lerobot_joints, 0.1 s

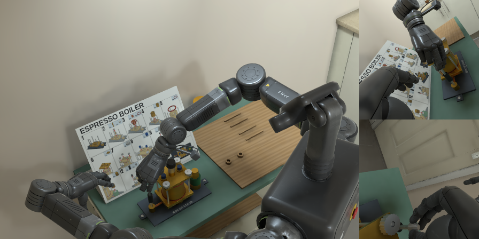R joints 95 21 -108 85 103 -34 -46, 526 30 143, 34 1 -94, -11 99 -3, 6, tips 15 36 124, 24 57 125, 6 56 126, -10 43 56, -22 42 51. L joints 78 22 -45 31 104 -98 -88, 596 194 208, -3 -28 -96, 10 95 -28, 96, tips 15 12 123, 21 -106 124, 4 -106 125, -13 -107 122, -28 -104 102. Torso joints 292. Base. Camera -147 727 1281, 45 -60 -66, -83 -56 -6
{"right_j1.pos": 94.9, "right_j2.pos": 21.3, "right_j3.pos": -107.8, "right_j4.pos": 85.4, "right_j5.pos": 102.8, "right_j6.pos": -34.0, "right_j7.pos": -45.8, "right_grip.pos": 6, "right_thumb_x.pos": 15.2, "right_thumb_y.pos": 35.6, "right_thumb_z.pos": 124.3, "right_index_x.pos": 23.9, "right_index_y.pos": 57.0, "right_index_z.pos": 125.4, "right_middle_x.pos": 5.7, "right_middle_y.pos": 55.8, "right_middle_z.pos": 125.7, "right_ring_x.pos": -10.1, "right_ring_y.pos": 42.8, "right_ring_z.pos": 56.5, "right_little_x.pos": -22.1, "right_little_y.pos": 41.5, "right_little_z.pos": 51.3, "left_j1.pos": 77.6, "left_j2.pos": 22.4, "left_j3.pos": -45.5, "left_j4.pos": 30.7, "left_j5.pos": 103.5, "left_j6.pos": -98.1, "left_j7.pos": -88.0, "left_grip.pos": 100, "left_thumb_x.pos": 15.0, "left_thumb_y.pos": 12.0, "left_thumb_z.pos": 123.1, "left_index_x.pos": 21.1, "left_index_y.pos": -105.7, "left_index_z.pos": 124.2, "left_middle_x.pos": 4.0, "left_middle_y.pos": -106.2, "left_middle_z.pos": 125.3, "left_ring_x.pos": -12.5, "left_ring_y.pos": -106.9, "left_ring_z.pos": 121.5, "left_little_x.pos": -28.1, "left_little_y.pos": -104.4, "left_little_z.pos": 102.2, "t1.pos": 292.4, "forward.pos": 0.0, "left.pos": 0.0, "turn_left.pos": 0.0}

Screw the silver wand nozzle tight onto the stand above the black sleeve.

{"right_j1.pos": 101.0, "right_j2.pos": 18.9, "right_j3.pos": -116.1, "right_j4.pos": 90.0, "right_j5.pos": 85.9, "right_j6.pos": -28.0, "right_j7.pos": -13.5, "right_grip.pos": 0, "right_thumb_x.pos": 15.7, "right_thumb_y.pos": 51.4, "right_thumb_z.pos": 119.1, "right_index_x.pos": 22.6, "right_index_y.pos": 49.7, "right_index_z.pos": 122.7, "right_middle_x.pos": 5.5, "right_middle_y.pos": 48.3, "right_middle_z.pos": 122.6, "right_ring_x.pos": -10.3, "right_ring_y.pos": 42.9, "right_ring_z.pos": 56.0, "right_little_x.pos": -21.8, "right_little_y.pos": 41.5, "right_little_z.pos": 51.7, "left_j1.pos": 77.8, "left_j2.pos": 22.3, "left_j3.pos": -45.5, "left_j4.pos": 30.6, "left_j5.pos": 103.5, "left_j6.pos": -98.2, "left_j7.pos": -88.0, "left_grip.pos": 100, "left_thumb_x.pos": 15.0, "left_thumb_y.pos": 12.0, "left_thumb_z.pos": 123.1, "left_index_x.pos": 21.1, "left_index_y.pos": -105.7, "left_index_z.pos": 124.2, "left_middle_x.pos": 4.0, "left_middle_y.pos": -106.2, "left_middle_z.pos": 125.3, "left_ring_x.pos": -12.5, "left_ring_y.pos": -106.9, "left_ring_z.pos": 121.5, "left_little_x.pos": -28.1, "left_little_y.pos": -104.4, "left_little_z.pos": 102.2, "t1.pos": 291.4, "forward.pos": 0.0, "left.pos": 0.1, "turn_left.pos": 0.0}
